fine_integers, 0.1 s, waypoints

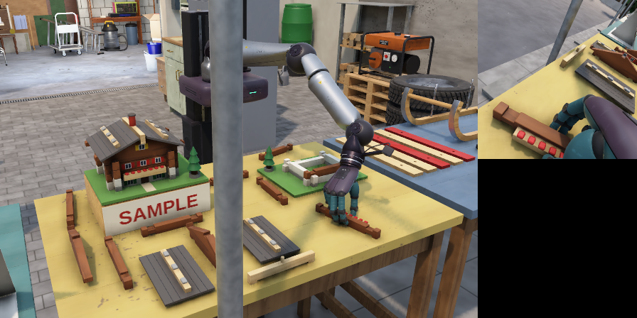R 781 22 18, 22 5 -97, 23 -97 0, 29, tips 15 24 125, 24 69 125, 6 68 126, -10 40 66, -22 39 60. Base. Camera 1541 -727 616, -81 44 -38, 48 88 0
78139,2201,1752,-30722,-3561,-3501,2946,1524,2380,12464,2362,6872,12509,636,6781,12565,-1007,3993,6590,-2163,3862,5973,0,0,0

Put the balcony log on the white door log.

78064,2194,1844,-30715,-3554,-3506,2278,1527,2814,12454,2361,6601,12507,634,6364,12543,-1012,3991,6576,-2138,3859,5968,-25,7,-1
